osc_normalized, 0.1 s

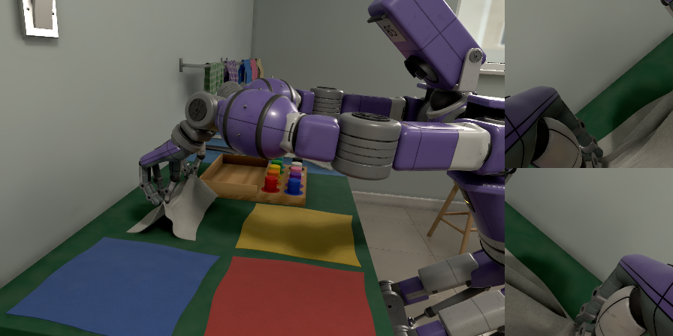R 744 61 83, 2 0 -100, 99 13 2, 0, tips 17 38 124, 22 51 126, 5 47 125, -13 47 122. L 744 241 84, 2 0 -100, -99 13 -2, 0, tips 16 -40 125, 22 -51 126, 6 -49 124, -13 -47 122. Base. Camera 460 949 385, 13 -95 -29, -99 -15 6

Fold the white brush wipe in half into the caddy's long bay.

[-0.007, 0.004, 0.037, 0.000, 0.000, 0.000, 1.00, 0.000, 0.000, 0.000, 0.000, 0.000, 0.000, 0.000, 0.000, 0.000, 0.000, 0.000, 0.000, -0.006, -0.002, 0.038, 0.000, 0.000, 0.000, 1.00, 0.000, 0.000, 0.000, 0.000, 0.000, 0.000, 0.000, 0.000, 0.000, 0.000, 0.000, 0.000, 0.000, 0.000, 0.000]
